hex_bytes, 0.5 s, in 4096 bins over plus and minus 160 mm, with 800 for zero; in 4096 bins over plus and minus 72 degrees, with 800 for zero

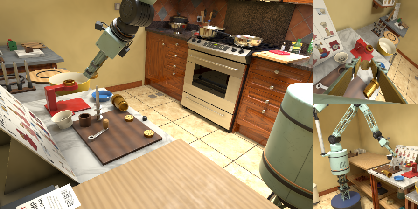R -256 284 871, -58 73 37, 29 -25 93, 41. Base. Camera 1299, 3 44 90, 100 -7 0

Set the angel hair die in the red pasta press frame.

B33931D477A27B8A2ED72800800800
